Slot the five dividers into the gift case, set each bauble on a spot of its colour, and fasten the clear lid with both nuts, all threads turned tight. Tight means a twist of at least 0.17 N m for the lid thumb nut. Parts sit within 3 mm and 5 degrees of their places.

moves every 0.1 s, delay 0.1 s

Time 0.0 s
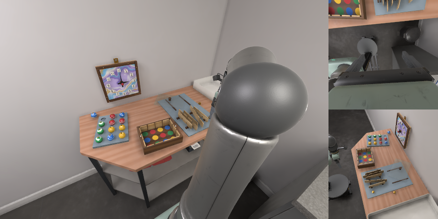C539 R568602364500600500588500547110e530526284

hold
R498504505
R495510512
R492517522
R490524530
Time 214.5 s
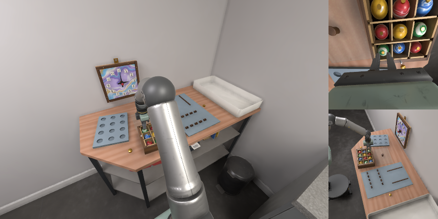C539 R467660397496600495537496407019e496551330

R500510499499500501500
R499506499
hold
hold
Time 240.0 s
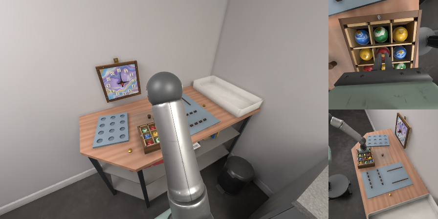C539 R498662394513599503536498407008e499545324

hold
R500500500
hold
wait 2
R500493500
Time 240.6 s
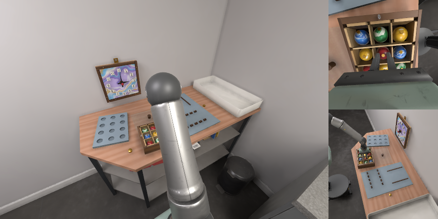C539 R498662394513599502536498407019e499546324

R500486499499500501500
R503486495498500505500
R506491490496500509500
R508496486494500511500
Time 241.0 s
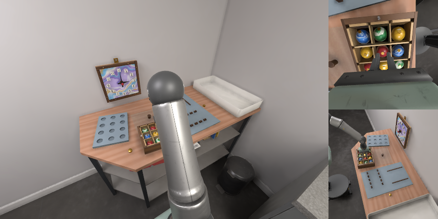C539 R499658393508600500536497407019e504542322

R508499485493500513500
R509500484493500515500
R509500484493500515500
R507501487495500512500
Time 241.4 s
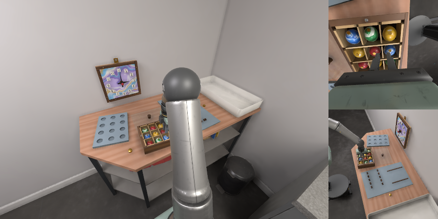C539 R503657386488599490537496407019e515541322

R505503490496500508500
R503503495498500504500
hold
R500500500
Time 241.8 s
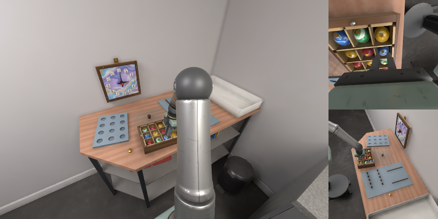C539 R505658383477596486538495407019e518541323

hold
hold
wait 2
R499506500499500500500
R499512500498500500500
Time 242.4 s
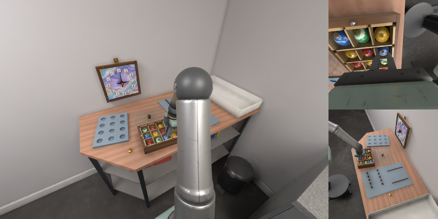C539 R505660383477596485537494407019e518542323

R499512500
R499509499
R499506499
hold
